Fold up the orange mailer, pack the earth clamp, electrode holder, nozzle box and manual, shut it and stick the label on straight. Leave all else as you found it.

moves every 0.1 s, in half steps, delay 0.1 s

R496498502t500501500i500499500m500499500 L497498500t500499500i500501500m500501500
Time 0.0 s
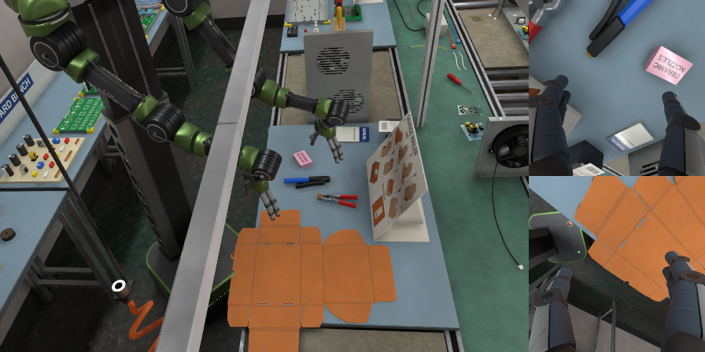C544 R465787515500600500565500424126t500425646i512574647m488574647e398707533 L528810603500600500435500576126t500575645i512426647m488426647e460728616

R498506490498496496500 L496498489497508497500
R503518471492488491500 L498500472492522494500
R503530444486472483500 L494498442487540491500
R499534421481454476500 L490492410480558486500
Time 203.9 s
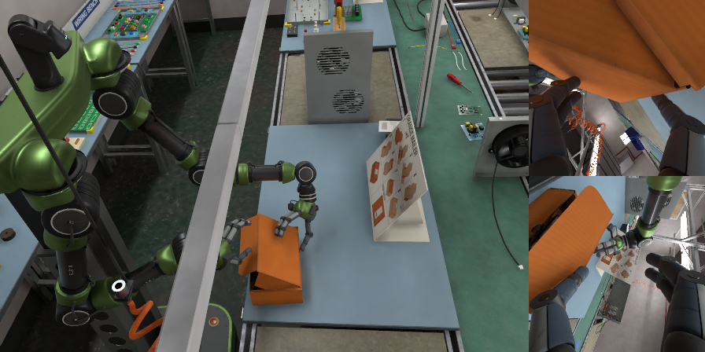C544 R454777473563529572503406535080t500451646i512548647m488548647e340766415 L489811492452542423561579505100t500559646i512442647m488441647e419758534

R467532564523534504500
R474534552519526503500
R482526537512518502500 Li500500499
R489516522
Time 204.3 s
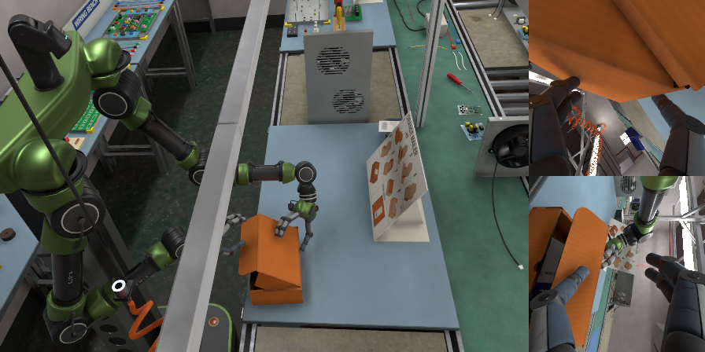C544 R449783483576521561510403521080t500451646i512548647m488548647e340763400 L489811492452542423561579505100t500559646i512441647m488441647e420758534

hold
R497502503 Li500501500
hold
Li500501501
R499502502
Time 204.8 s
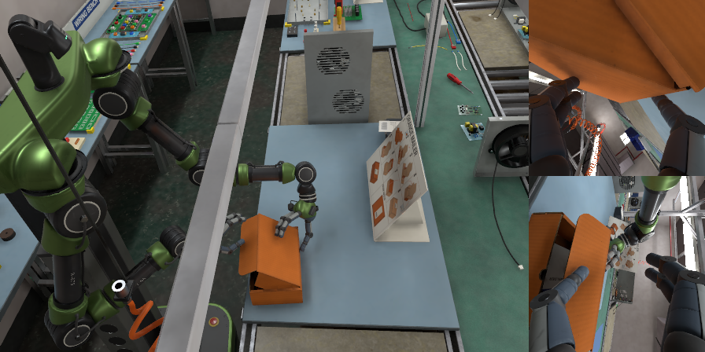C544 R448784484577521560511403520080t500451646i512548647m488548647e342763399 L489811492452542423561579505100t500559646i512441646m488441647e419758534

R502514501
R507530501
R518540500 L497498500500500497500i500502501
R530542499 L497498500
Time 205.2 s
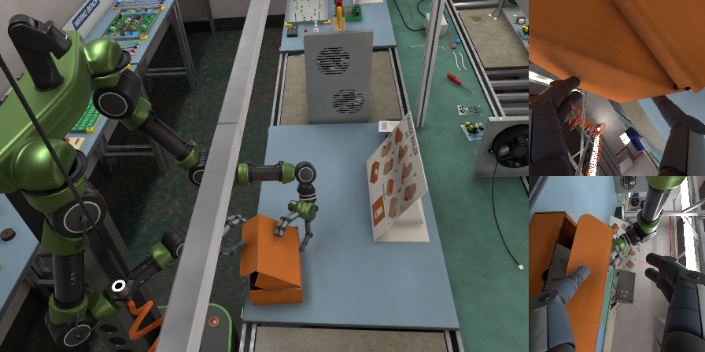C544 R450788484577521560511403520079t500452646i512548647m488548647e342764400 L488811492452542423561579505100t500559646i512442647m488441647e419758534

R540538500
R545530499
R537518500
Rt500497499
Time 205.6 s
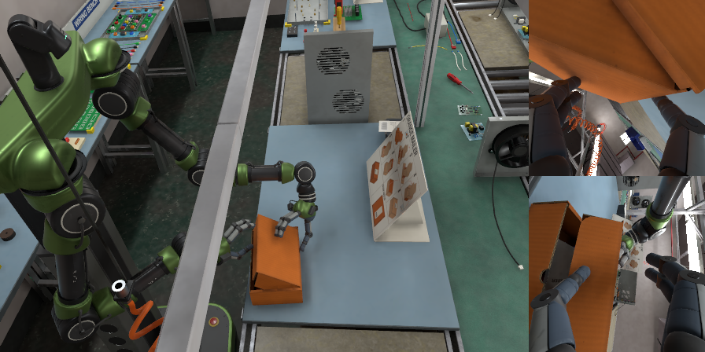C544 R456793484577521561511403520078t500453646i512548647m488548647e344766405 L488811492453542423562579505100t500559646i512442647m488441647e419758534

hold
Rt500496499
Rt500497500 Li500500499
hold
R496508502 L496500499500500494500
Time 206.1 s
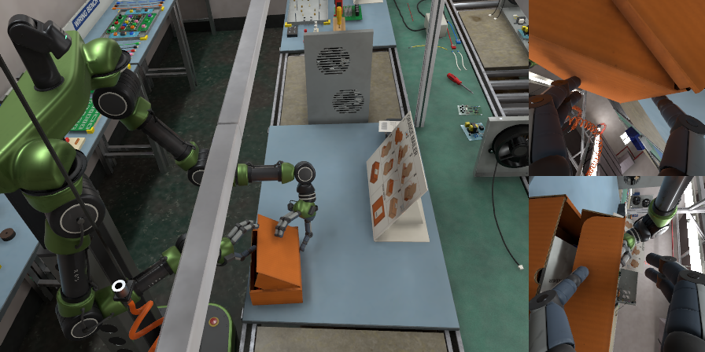C544 R457793484577521560511403520081t500450645i512548647m488548647e345766406 L488811492453542423562578505100t500559646i512443646m488441647e419758534

R492524501 L492504501501502483500i500499500
R486536501 L487506500504502474500
R484538500 L483508499503504469500
R484530500 L484506500502504473500
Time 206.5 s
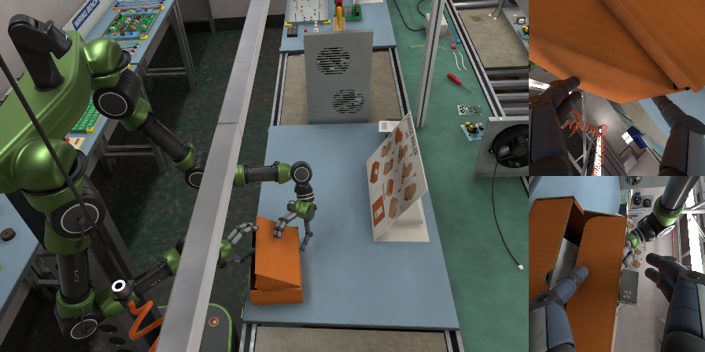C544 R456798484577521560511403520081t500450645i512548647m488548647e344765405 L487812492457548424570571505100t500559646i512442646m488441647e413761534

R490518499t500500501 L487504500503502481500
R493508499 L490506499503502484500
R491500498t500502501 L487510500504504477500i500500501
R484496494 L483516499507504464500
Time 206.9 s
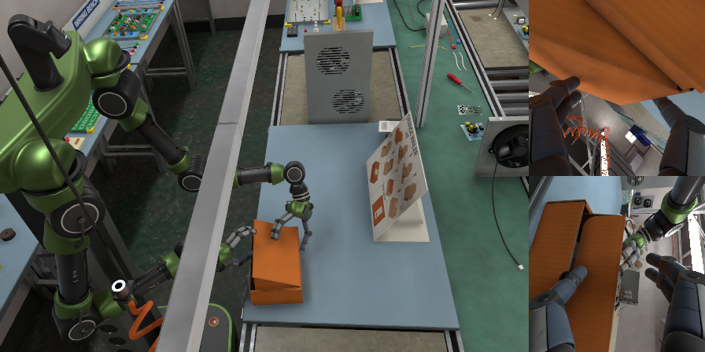C544 R455801484577521560512403520083t500448646i512548647m488548647e344765404 L486813492461554425577563505100t500559646i512441646m488441647e408763534

R474494491t500503500 L480520499511506454500
R465492489t500504500 L477520499512506449500
R461492488 L477520499512506449500
R468494488 L483516499508504460500
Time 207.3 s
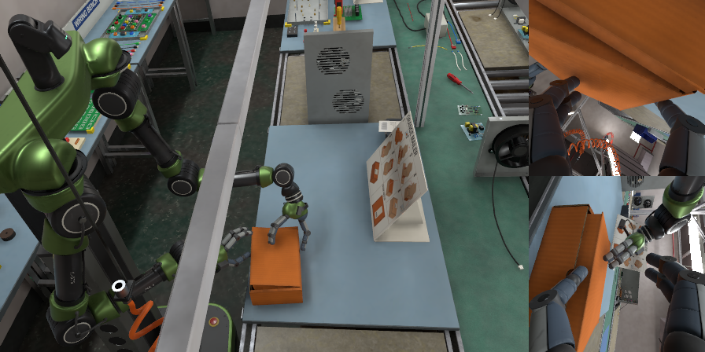C544 R450800482577521560511403520080t500451646i512548647m488548647e340763400 L484816492474566430591541505100t500559646i512441647m488441647e396768533

R478498492 L490510499i500502500
Rt500499500 L494506500503500487500
L497504500
hold
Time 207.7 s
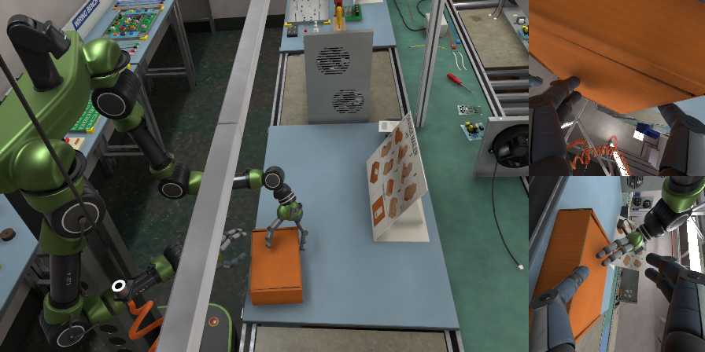C544 R447799481577521560511403520079t500451646i512548647m488548647e339762399 L483817492480570431595532505100t500559646i512442647m488441647e391769533

hold
R497480500 L502490501
R497460500 L504478501
R499444502 L508462499498500499500
